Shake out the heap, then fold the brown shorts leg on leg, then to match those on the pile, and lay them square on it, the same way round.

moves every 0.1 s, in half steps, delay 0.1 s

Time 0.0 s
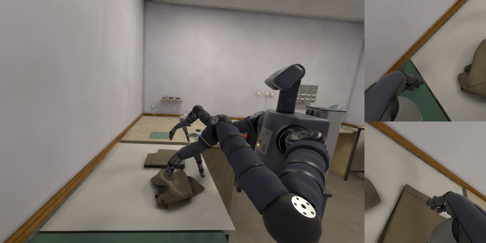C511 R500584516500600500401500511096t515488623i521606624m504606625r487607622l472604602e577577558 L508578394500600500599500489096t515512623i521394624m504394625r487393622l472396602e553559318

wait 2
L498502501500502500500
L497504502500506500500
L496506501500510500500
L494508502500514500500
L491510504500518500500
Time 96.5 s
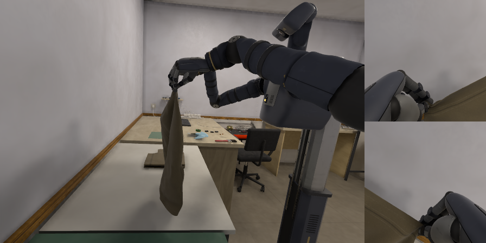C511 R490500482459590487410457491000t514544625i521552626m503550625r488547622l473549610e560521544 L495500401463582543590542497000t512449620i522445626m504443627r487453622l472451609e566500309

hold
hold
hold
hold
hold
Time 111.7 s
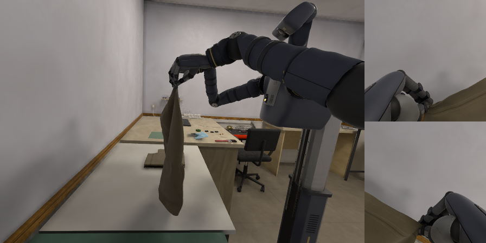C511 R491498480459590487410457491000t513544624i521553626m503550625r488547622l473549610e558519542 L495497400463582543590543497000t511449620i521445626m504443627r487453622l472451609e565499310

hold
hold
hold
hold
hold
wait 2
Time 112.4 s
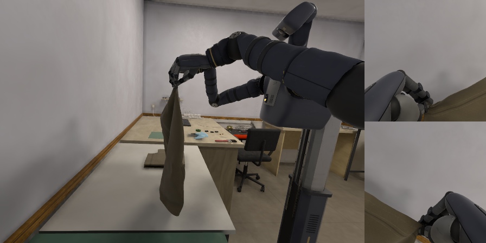C511 R491498480459590487410457491000t513544624i521553626m503550625r488547622l473549610e558519542 L495497400463582543590543497000t511449620i521445626m504443627r487453622l472451609e565499310

hold
hold
hold
hold
hold
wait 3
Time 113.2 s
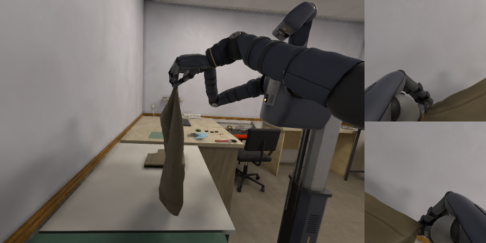C511 R491498480459590487410457491000t513544624i521553626m503550625r488547622l473549610e558519542 L495497400463582543590543497000t511449620i521445626m504443627r487453622l472451609e565499310

hold
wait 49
R498498501 L497498499
R494498499 L493498500
R486500497499500503500 L486498497499502503500
R479500497499500506500 L479500497501502504500
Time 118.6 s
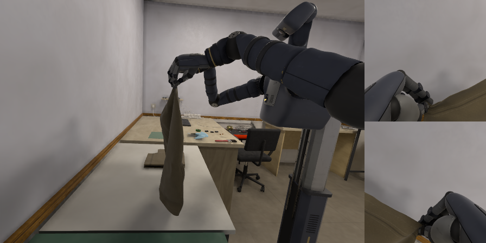C511 R489497480458590487410457491000t513544624i521553626m503550625r488547622l473549610e558519542 L494497400462582543590543497000t511449620i521445626m504443627r487453622l472451609e565499310

R472500497499498506500 L471500496500500507500
R464498498498498508500 L465498495501500509500
R456498496500498510500 L458498495500502510500
R451500495498498511500 L452500494500502510500
R448498494498498511500 L448500492501502512500
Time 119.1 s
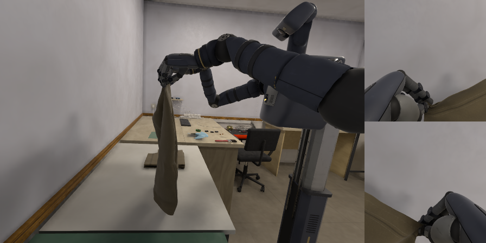C511 R478497478452586485414450490000t513544624i521553626m503550625r488547622l473549610e556521539 L483497399457579543586550495000t511449620i521445626m504443627r487453622l472451609e563502311

R448500494498498511500 L447500493501502512500
R448498494499498513500 L447500493501502512500
R449500493499498513500 L449500493501502512500
R449498496499500513500 L449500493501502512500
R449498496496500512500 L448498492501502512500
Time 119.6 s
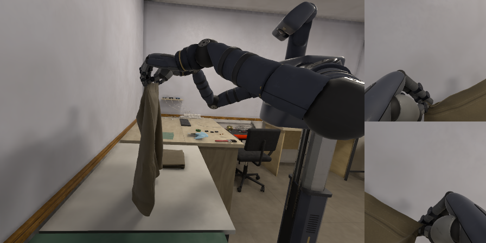C511 R463497477443581484420441489000t513544624i521553626m503550625r488547622l473549610e554522534 L468497397450574545581559494000t511449620i521445626m504443627r487453622l472451609e559505315

R449498496496498512500e491498487 L447498493501502512500e482506512
R449500493499498513500 L448498494502500513500e483506514
R448500494499498513500 L449498493500500514500
R449500496498498511500 L449500493499502513500
R451498495498498511500 L448500492501502512500
